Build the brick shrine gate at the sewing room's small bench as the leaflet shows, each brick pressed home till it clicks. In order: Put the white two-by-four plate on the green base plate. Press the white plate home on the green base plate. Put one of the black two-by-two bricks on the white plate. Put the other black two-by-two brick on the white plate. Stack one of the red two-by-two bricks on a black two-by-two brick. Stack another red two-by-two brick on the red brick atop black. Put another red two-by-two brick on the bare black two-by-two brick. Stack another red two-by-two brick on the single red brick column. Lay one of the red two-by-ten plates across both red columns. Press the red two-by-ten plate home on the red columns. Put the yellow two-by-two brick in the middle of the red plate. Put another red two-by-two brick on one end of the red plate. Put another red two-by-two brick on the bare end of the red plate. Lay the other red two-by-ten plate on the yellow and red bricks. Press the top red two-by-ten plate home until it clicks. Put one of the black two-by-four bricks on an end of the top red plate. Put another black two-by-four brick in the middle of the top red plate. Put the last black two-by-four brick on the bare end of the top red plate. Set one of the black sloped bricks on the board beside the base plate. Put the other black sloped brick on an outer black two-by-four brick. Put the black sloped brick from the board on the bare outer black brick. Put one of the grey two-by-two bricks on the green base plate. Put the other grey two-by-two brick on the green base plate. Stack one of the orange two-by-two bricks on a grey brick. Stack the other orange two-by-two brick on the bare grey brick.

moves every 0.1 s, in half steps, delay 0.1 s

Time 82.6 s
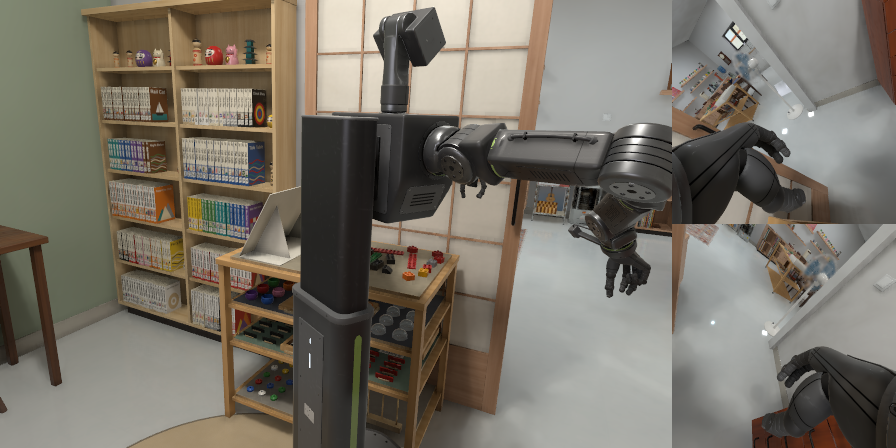C515 R663596482500600500591500541041t513512605i520566606m505566605r492533555l482533550e611519412 L615567608500600500401500487041t513487605i520434605m505434605r491467555l482468550e523537636

L490502505500504500500
L477508515500506500500
L460530528500514500500
L443554540500518500500
L435580548500522500500
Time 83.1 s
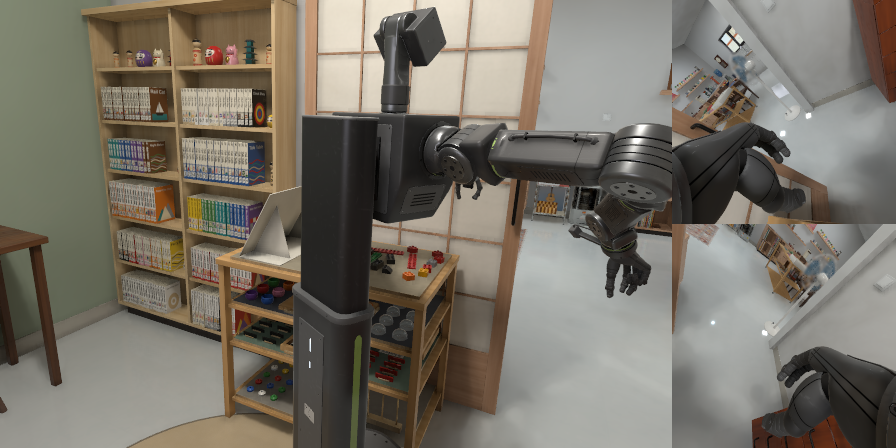C515 R663596482500600500591500541041t513512605i520566606m505566605r492533555l482533550e611519412 L609571612500600500400500494041t513487605i520434605m505434605r491467555l482468550e516538637

L431596552500524500500
L433606550500524500500
L437612546500522500500
L443616540500520500500
L448620537500516500500
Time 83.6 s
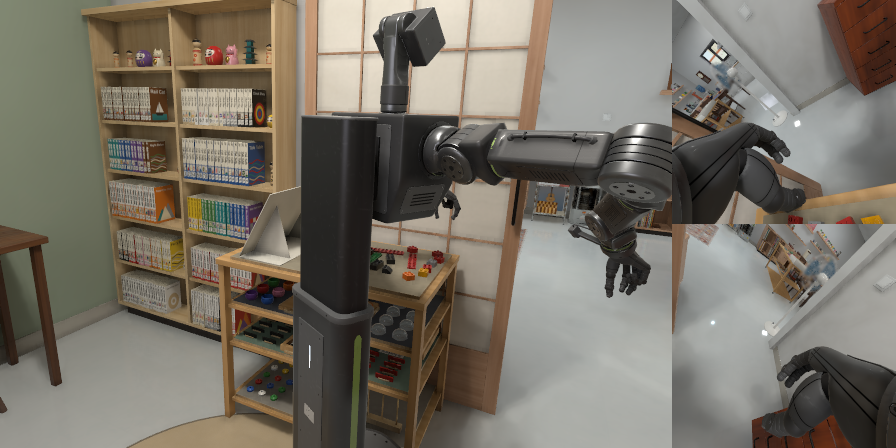C515 R663596482500600500591500541041t513512605i520566606m505566605r492534555l482533550e611519412 L596594623500600500401500512041t513487605i520434605m505434605r491467555l482468550e499541636

L456624531500514500500
L462626528500512500500e493526492
L471624518500510500500e505528492
L479614513
L488588507502504500500
